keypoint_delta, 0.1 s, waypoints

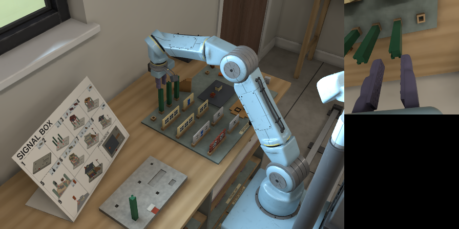R -55 895 1143, 0 100 0, -59 0 -81, 24. Base. Camera 1062, 0 68 73, 100 0 0

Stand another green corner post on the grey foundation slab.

R499525500
